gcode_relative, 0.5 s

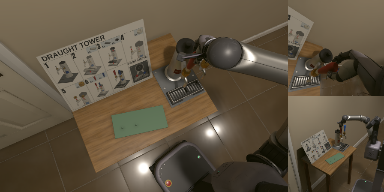R 500 -99 1142, 0 0 -100, 67 -75 0, 29, tips 12 19 104, 20 60 105, 5 60 106, -9 35 48. Base. Camera 371 255 1668, 21 -24 -95, -60 -80 7

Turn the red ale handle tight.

G91 G1 X-0.1 Y-0.5 Z0.6 A0.0 B-0.5 C57.3 S37.0
M100 (thumb) -0.1 -3.1 0.1
M100 (index) 0.0 2.8 0.1
M100 (middle) 0.3 2.8 0.2
M100 (ring) 0.0 -1.0 4.9
